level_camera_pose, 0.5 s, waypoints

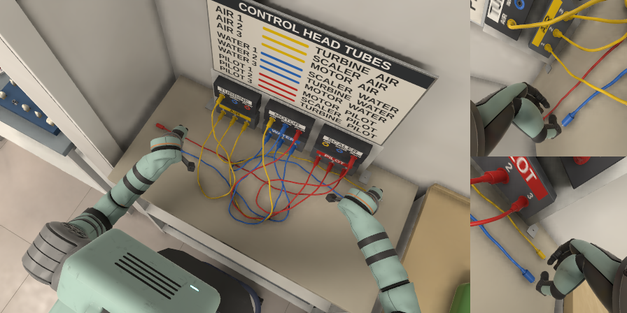R 377 1079 294, 18 97 -17, 70 0 72, 8, tips 14 25 91, 15 54 91, 5 37 62. L -188 1080 497, -23 97 8, -30 0 -95, 8, tips 15 -25 91, 15 -54 91, 5 -37 62. Base. Camera 1130, -1 92 39, 100 1 0
R594770323518597483570500572008t500500500i500500500m500500500 L453770374477597508470500405008t500500500i500500500m500500500 B500500500

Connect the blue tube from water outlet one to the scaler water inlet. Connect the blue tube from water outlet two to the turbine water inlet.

R592780324518597483570500572008t500499500 L455780373476597507470500404008i500500501
